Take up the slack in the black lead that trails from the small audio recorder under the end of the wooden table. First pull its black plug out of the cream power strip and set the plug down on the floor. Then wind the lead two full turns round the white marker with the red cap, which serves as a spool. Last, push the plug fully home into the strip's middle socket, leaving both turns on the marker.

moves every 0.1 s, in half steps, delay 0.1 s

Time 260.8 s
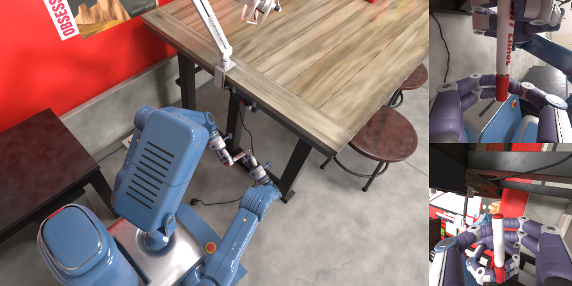C554 R540770435445463575495591541011t500483631i512511630m488510630e538729350 L523776419551562441524424440014t500518629i512487630m488487630e445690407

L503496502
L503496502
L505496504
L505496504
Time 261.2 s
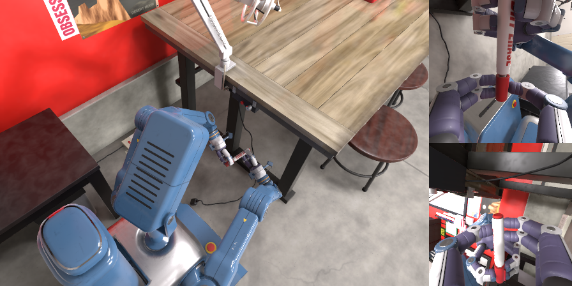C554 R540770436445463575495591541011t500483631i512511630m488510630e538729350 L524776419551562441524424440014t500518629i512487630m488487630e446690408

L505496504
L506496505
R494500495 L506496505
L506496505
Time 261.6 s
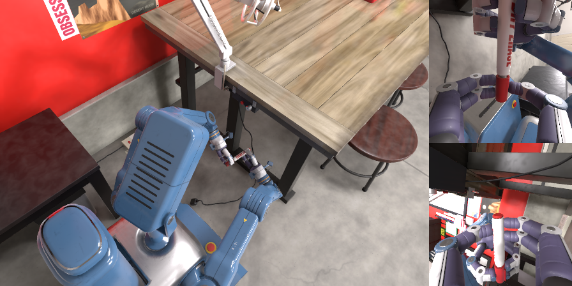C554 R541770436445463575495591541011t500483631i512511630m488510630e538729350 L524776420551562441524424440014t500518630i512487630m488487630e446690408

L506496505
L508496506
L508494506
L508494506
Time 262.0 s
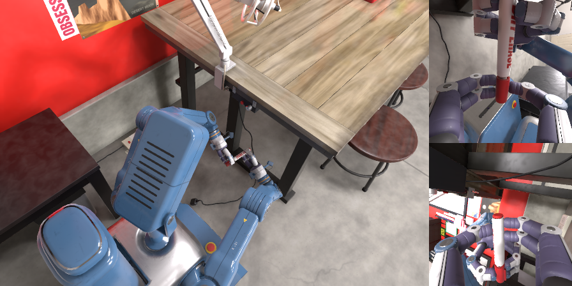C554 R541770436445463575495591541011t500483631i512511630m488510630e539729350 L525776420551562441524424440014t500518630i512487630m488487630e446690408

L508496506
hold
hold
L503494502t500490496i500507497m500508496
L497496500
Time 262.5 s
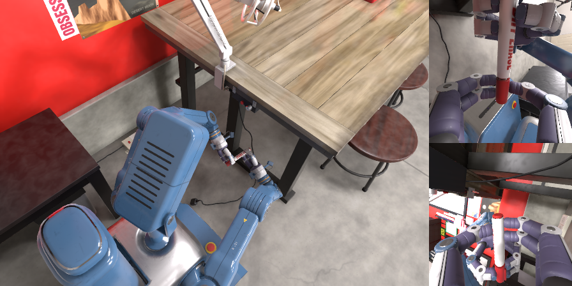C554 R541770436445463575495591541011t500483631i512511630m488510630e539729350 L525776420551562441524424440014t500518630i512487629m488487630e447691408

L496496499
L495498496
L495498496
L495498496
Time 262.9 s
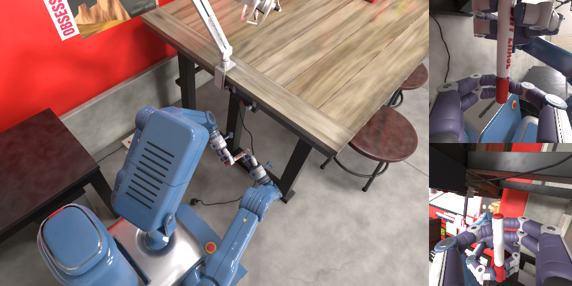C554 R540770435445463575495591541011t500483631i512511630m488510630e538729350 L524776420552562441524424440014t500518630i512487630m488487630e446690408

L495498496
L495500496
L492500497
hold
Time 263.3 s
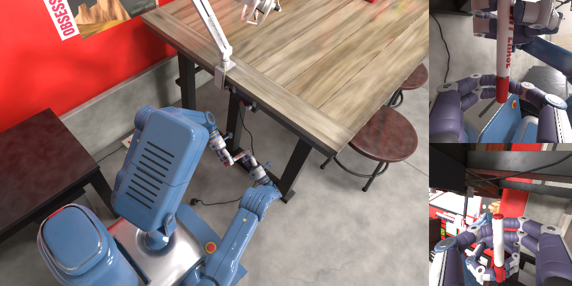C554 R540771435445463575494591541011t500483631i512511630m488510630e538729350 L523776419552562441524424440014t500518630i512487630m488487630e445690408

L495498496
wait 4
L498498499t500490494
L500498500
L501498498
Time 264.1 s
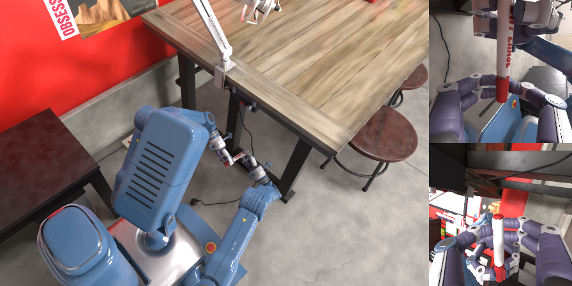C554 R540770435445463575494591541011t500483631i512511630m488510630e538729350 L523776419551563441524424440014t500518630i512487630m488487630e445690408

hold
L498498499
hold
Lt500491495i500507497m500508496
Lt500497503i500500504m500501504
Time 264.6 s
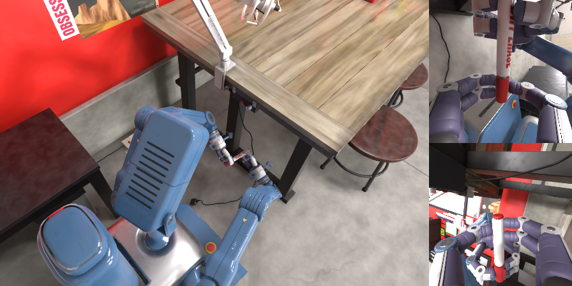C554 R540771435445463575495591541011t500483631i512511630m488510630e538729350 L523776419551563441524424440014t500518630i512487630m488487630e445690408

Lt500516515i500480516m500480516
Lt500539518i500455519m500455519
Lt500550512i500444511m500444511
Lt500543502m500457502
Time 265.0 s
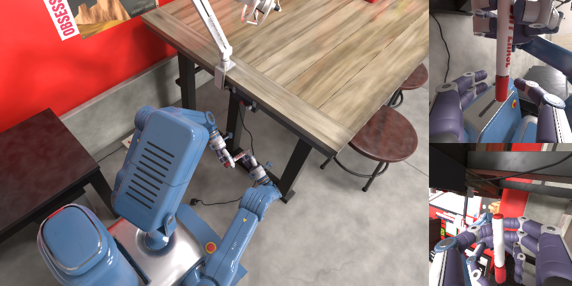C554 R540771435445463575495591541011t500483631i512511630m488510630e538729350 L523776419551563441524424440065t500541647i512459649m488459649e445690408

Lt500524497
Lt500511498i500492498m500491498
Lt500504499m500497499
L497496500t500496499i500505499m500505499
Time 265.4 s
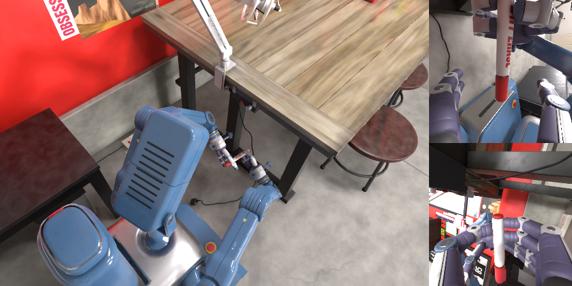C554 R540771435445463575495591541011t500483631i512511630m488510630e538729350 L523776419551563441524424440126t500575646i512427647m488427647e445690408

L490488510t500488500i500511500m500512500
L480474522i500511499
L469462534t500490499i500511499m500510499
L463458545501500498500t500493499i500511499m500510499
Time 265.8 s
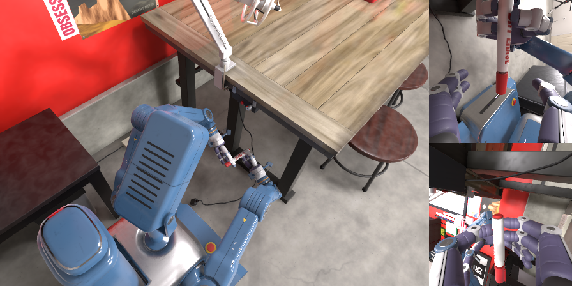C554 R540771435445463575495591541011t500483631i512511630m488510630e538729350 L521773423551562441524424440109t500564646i512438647m488438647e442689409

L463474560506498492500t500494499i500512500m500510499
L468502571512494484500t500494500i500513500m500512500
L479530572517492478500t500493500i500513500m500513500
L491546564520492475500t500492500i500513500m500513500
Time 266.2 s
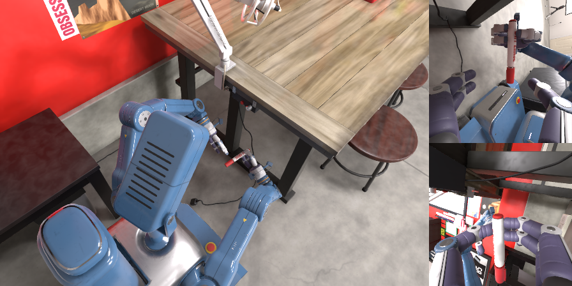C554 R540771435445463575495591541011t500483631i512511630m488510630e538729350 L514770436558561446520425436088t500556645i512452646m488450646e430691415

L500554553521492473500t500492500i500512500m500512500
L505558542521492473500t500491500i500512500m500512500
L511560531522492474500t500491500i500505500m500510500
L514562524522490474500t500491500i500505500m500505500
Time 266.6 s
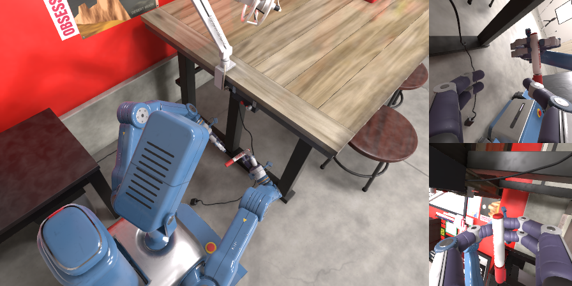C554 R540771435445463575495591541011t500483631i512511630m488510630e538729350 L515784448574554460508434425061t500545645i512467646m488466646e425701426

L515572517524490476500t500490500m500504500
L517582511527490478500t500492500i500500501m500501500
L519588502528488481500t500490499i500508499m500509499
L521592496529486482500t500496500i500501500m500501500
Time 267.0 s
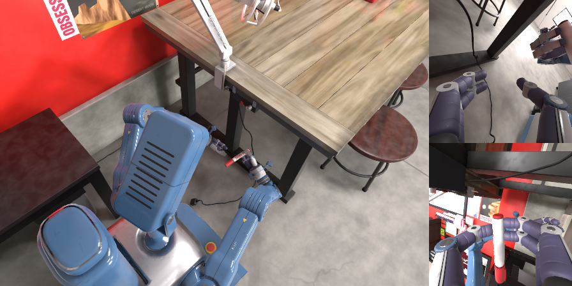C554 R540771435445463575495591541011t500483631i512511630m488510630e538729350 L519798451583548473504446416050t500536645i512468647m488469646e428707430

L521588493529486482500t500493499i500506499m500505499
L519580495528486484500t500499500i500498500m500497500
L518566499528486484500
L516552502528486486500t500501501m500497501
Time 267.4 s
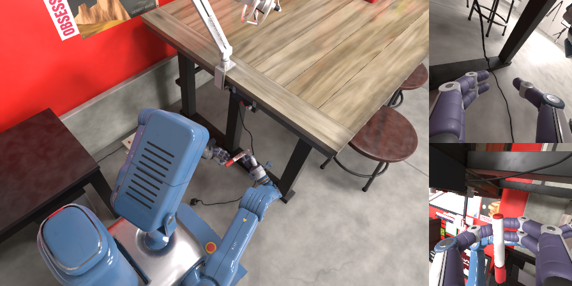C554 R540771435445463575495591541011t500483631i512511630m488510630e538729350 L524818451591540493508465407042t500530645i512472646m488472646e442720434

L511540506525488491500
L506530505521490493500
L504520505515490494500
L502514504510492497500
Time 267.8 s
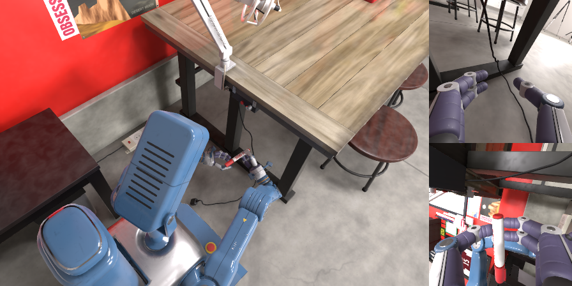C554 R540771435445463575495591541011t500483631i512511630m488510630e538729350 L526825453593536505513478403044t500531646i512470646m488470647e449726434

L499506502506496499500
hold
hold
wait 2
L512504501498500493500
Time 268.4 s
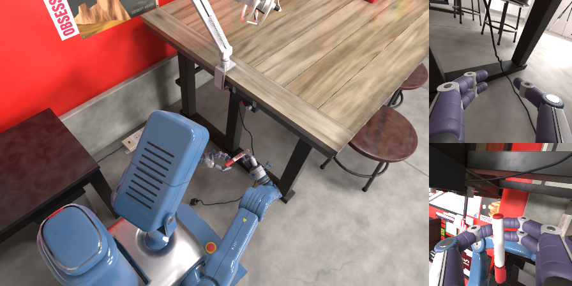C554 R540771435445463575495591541011t500483631i512511630m488510630e538729350 L526827453593535508516481403044t500531646i512470646m488470647e451728434

L526512505494500488500
L538522509491502483500
L547524511489500479500
L554530512487500475500
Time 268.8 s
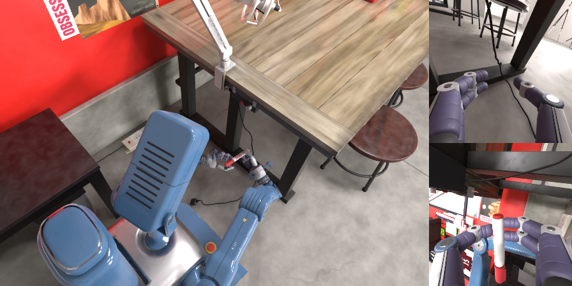C554 R540770435445463575495591541011t500483631i512511630m488510630e538729350 L531829455596528507514476404044t500531646i512470646m488470647e456735433

L554530512487500475500
L548528510488500476500
L541520509490498480500
L531514506492498484500
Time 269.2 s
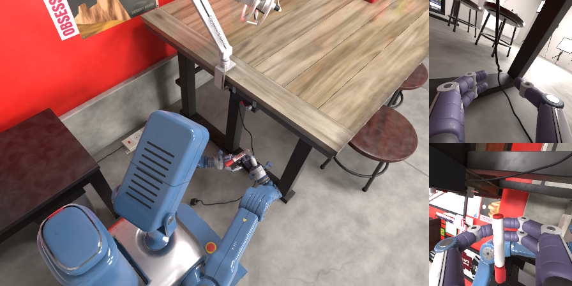C554 R540771435445463575495591541011t500483631i512511630m488510630e538729350 L542835457599511504508465407044t500531646i512470646m488470647e465753430

L520508503494498488500
L510504500
hold
hold
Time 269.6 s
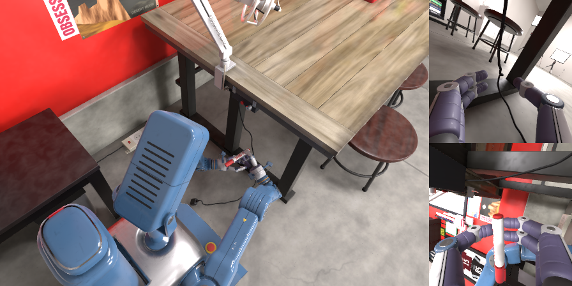C554 R540771435445463575495591541011t500483631i512511630m488510630e538729350 L548838458600503504505461408044t500531646i512470646m488470647e468762427

hold
L512512501506502502500t500496499i500502500m500503499
L523528503512502504500t500486496i500510498m500511497
L532540502516502505500t500495499i500503500m500504499
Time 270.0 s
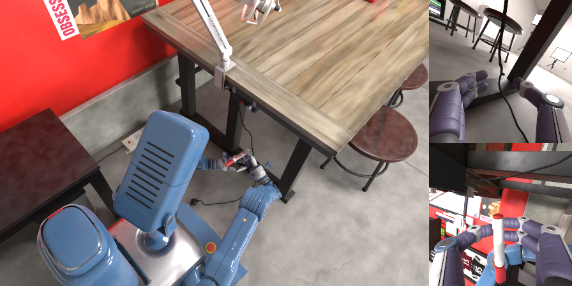C554 R540770435445463575495591541011t500483631i512511630m488510630e538729350 L549840459600503504505463407041t500529645i512471646m488471646e468763427

L532540502518500503500t500485496i500512498m500512498
L527536501515500504500t500505502i500498501m500497501
L518524499510500503500
L508510499m500494502
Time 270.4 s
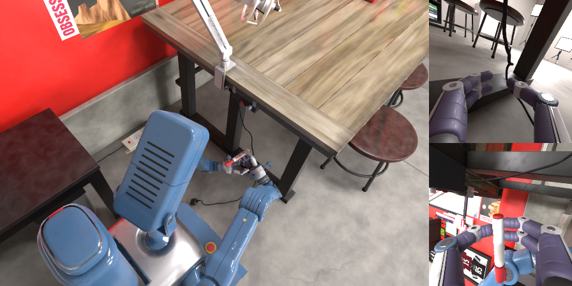C554 R540771435445463575495591541011t500483631i512511630m488510630e538729350 L556848459600506503505474404025t500521644i512478645m488478645e469775423

hold
hold
hold
L510496487
L520496478
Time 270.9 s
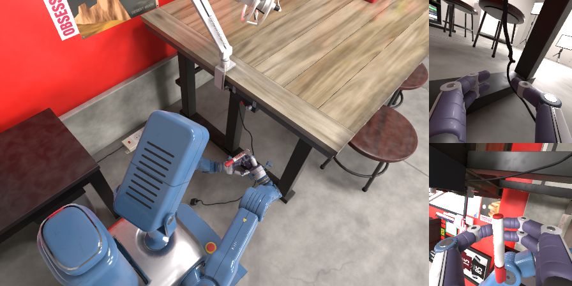C554 R540771435445463575495591541011t500483631i512511630m488510630e538729350 L557850460600506504505475403036t500527645i512474646m488473647e469778422

L520496478
L515496481
L509494489
hold
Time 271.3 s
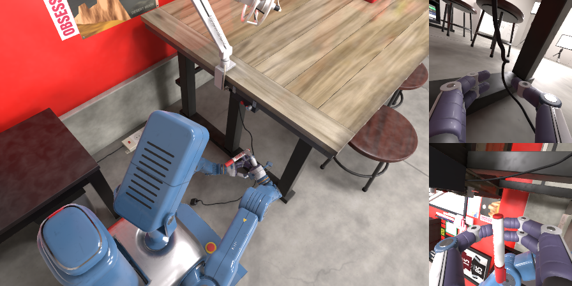C554 R540771435445463575495591541011t500483631i512511630m488510630e538729350 L561850456600506504505475403036t500527645i512474646m488473647e472778420

L498496496
hold
hold
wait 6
L513494493
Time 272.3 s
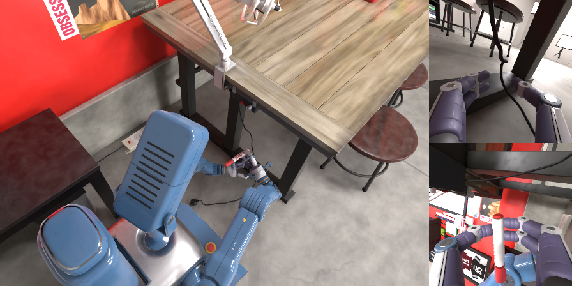C554 R540771435445463575495591541011t500483631i512511630m488510630e538729350 L561850455600506504505475403036t500527645i512474646m488473647e472778419

L528494486
L531494486
L521494489
L511494493
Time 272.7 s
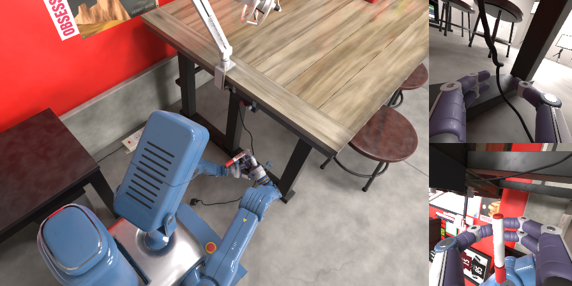C554 R540771435445463575495591541011t500483631i512511630m488510630e538729350 L567849454600506504505475403036t500527645i512474646m488473647e473780417

hold
hold
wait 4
L500496500506502499500
L504496505510502500500
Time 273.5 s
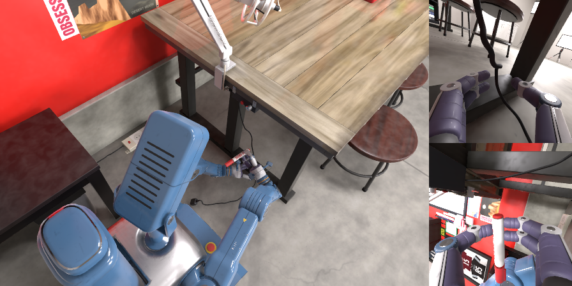C554 R540771435445463575495591541011t500483631i512511630m488510630e538729350 L568849453600506504505475403036t500527645i512474646m488473647e474780416

L504496505513500500500
L504494505513500500500
hold
hold
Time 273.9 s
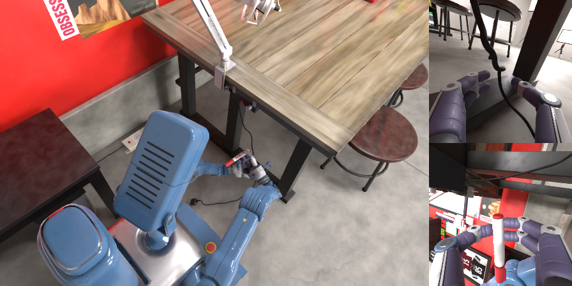C554 R540771435445463575495591541011t500483631i512511630m488510630e538729350 L570849455600506503504483401036t500527645i512474646m488473647e472785415

hold
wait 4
Lt500495500i500504500m500505500
hold
Lt500495500m500506500
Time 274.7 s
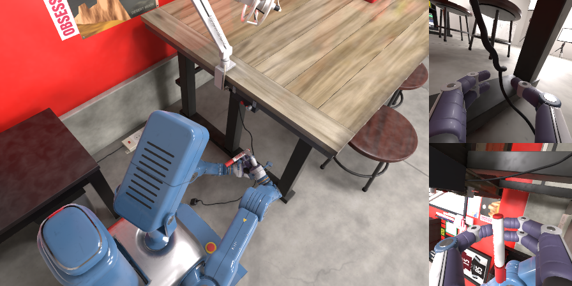C554 R540771435445463575495591541011t500483631i512511630m488510630e538729350 L570850456600506503504484401030t500524645i512477646m488476647e472785415

Lt500495500i500504501m500506500
Lt500495500i500504501m500506500
Lt500495500i500504500m500506500
Lt500495500i500506500m500506500
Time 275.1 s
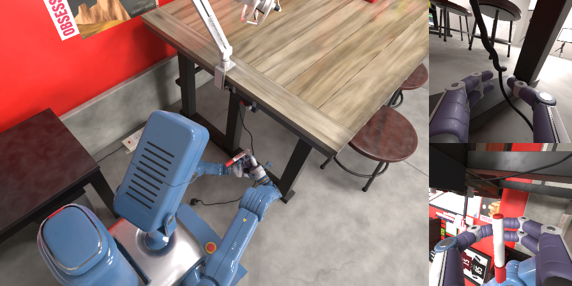C554 R540771435445463575495591541011t500483631i512511630m488510630e538729350 L570850456600506503504484401019t500518645i512481647m488483647e472785415

Lt500495500i500506500m500506500
Lt500495500i500505500m500506500
Lt500495500i500506500m500506500
Lt500495500i500506500m500506500
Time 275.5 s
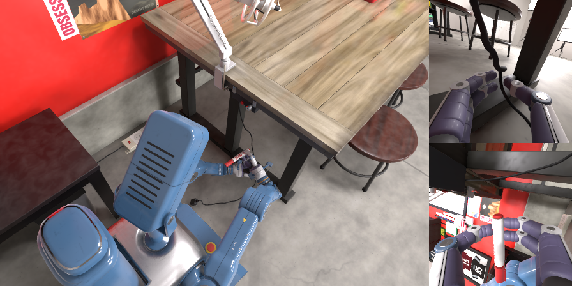C554 R540771435445463575495591541011t500483631i512511630m488510630e538729350 L570850456600506503504484401009t500513645i512486647m488489647e472785415

Lt500495500i500506500m500506500
Lt500495500i500506500m500506500
Lt500494499i500507499m500507499
Lt500498499i500507499m500507499
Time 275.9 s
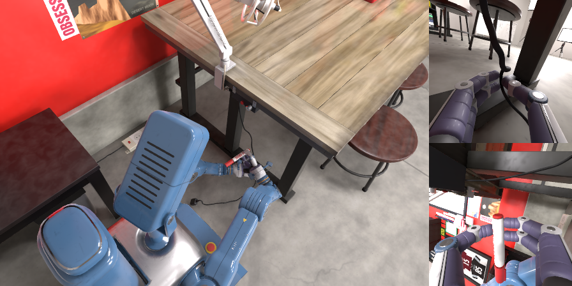C554 R540771435445463575495591541011t500483631i512511630m488510630e538729350 L570850456600506503504484401002t500511647i512491648m488493648e472785415

Li500508499
Li500508498
Lt500481491i500513493m500515492
Lt500466480i500524486m500525485
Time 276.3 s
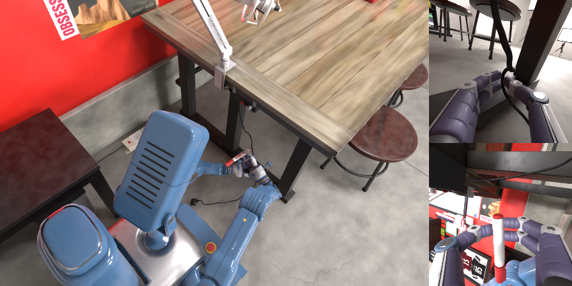C554 R540771435445463575495591541011t500483631i512511630m488510630e538729350 L570850456600506503504484401001t500513647i512494648m488495649e472785415

Lt500457469i500532478m500533477
Lt500459470
Li500532479
hold
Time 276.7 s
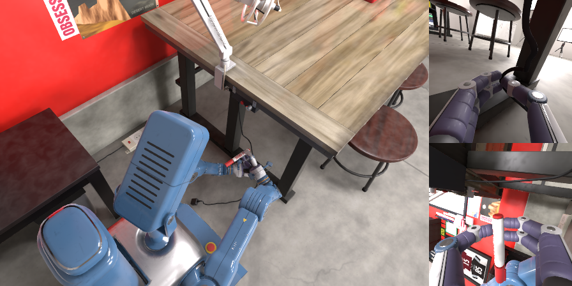C554 R540771435445463575495591541011t500483631i512511630m488510630e538729350 L570850456600506503504484401000t500509646i512494648m488497647e472785415

hold
hold
hold
hold
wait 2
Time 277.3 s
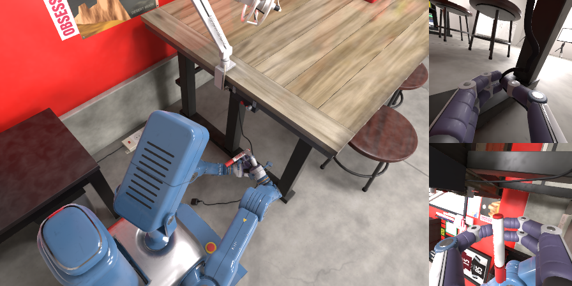C554 R540771435445463575495591541011t500483631i512511630m488510630e538729350 L570850456600506503504484401000t500509646i512494648m488497647e472785415

hold
Lm500531479
hold
hold
R498508493 L487482487
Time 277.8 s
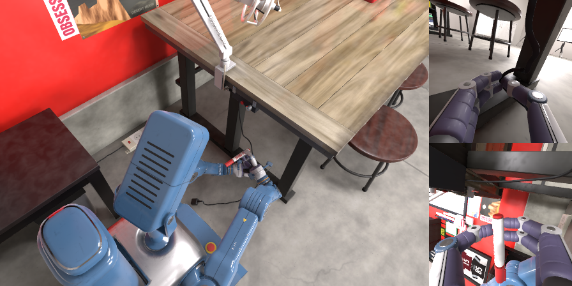C554 R540771435445463575495591541011t500483631i512511630m488510630e538729350 L570850456600506503504484401000t500509646i512494648m488497647e472785415

R499518489 L477472477
R499526484 L468468463493504502500
R498530483499498502500 L460472447484508505500
R497526485 L458476437477512507500
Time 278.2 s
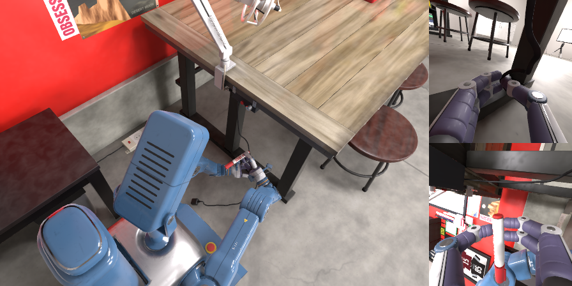C554 R540775433445463575494591541011t500483631i512511630m488510630e540732350 L565845450600507502503481402000t500509646i512494647m488497647e476769419

R497516490 L457484431471516508500
R498508493 L457488431468516508500
L457488431468516508500
L457490431467518507500
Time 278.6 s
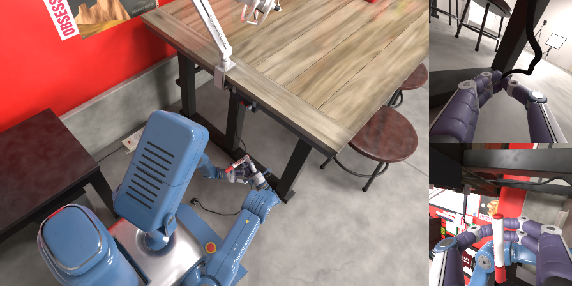C554 R540779431445463575494591541011t500483631i512511630m488510630e541734350 L556842436599512490496461408000t500509646i512494647m488497647e477758420

L455490430465518509500
L457490431468518508500
L459490433468518508500
L457492431467518510500
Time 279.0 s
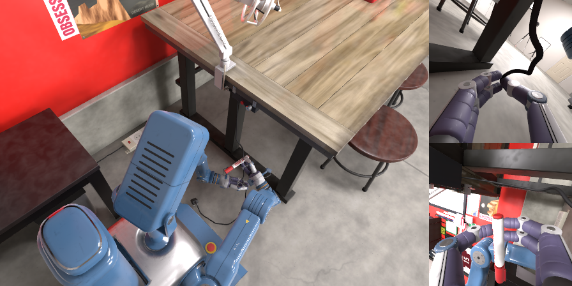C554 R540779431445463575494591541011t500483631i512511630m488510630e541734350 L548841423596514477489442419000t500509646i512494647m488497647e476753421

L459490433468516508500
L462492435469516507500
L462492438471516508500
L468492447475514506500
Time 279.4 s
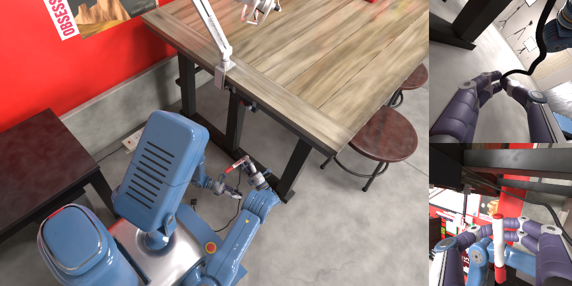C554 R540779431445463575494591541011t500483631i512511630m488510630e541734350 L539839408592512463485424437000t500509646i512494647m488497647e477751420

L473494456481512505500
L480496467485508503500
L486496476490506503500
L491496485494504501500
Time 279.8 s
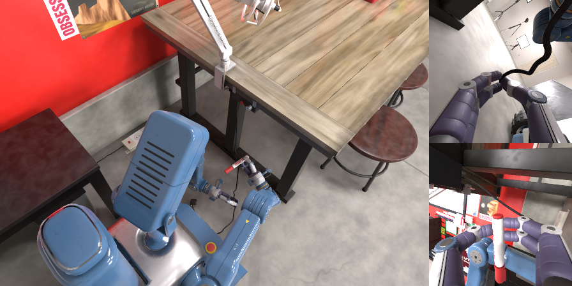C554 R540779431445463575494591541011t500483631i512511630m488510630e541734350 L533838397588509454484414451000t500509646i512494647m488497647e477751420

L496496495497502500500
hold
hold
hold
